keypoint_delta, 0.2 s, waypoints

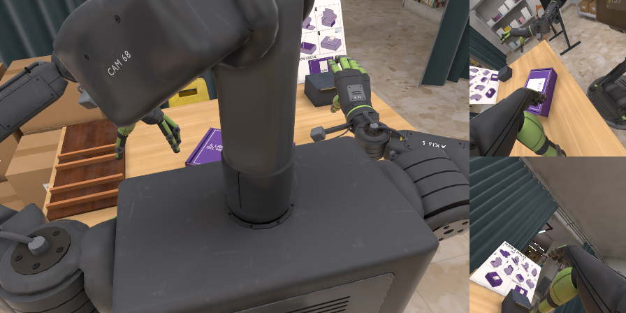R 222 431 767, -4 45 89, -4 -89 45, 96, tips 15 -13 123, 21 106 124, 4 106 126, -12 107 122, -27 102 104. L -212 448 563, -10 99 -10, -94 -13 -32, 96, tips 15 12 123, 21 -106 124, 4 -106 125, -12 -107 122, -28 -103 103. Base. Camera 1461, -4 64 76, 100 6 0

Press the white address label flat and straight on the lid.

R500500502500500500500500500t500500500i500500500m500500500r500500500l499503498 L502500502500500500500500500t500500500i500500500m499500500l500499499 B500500500
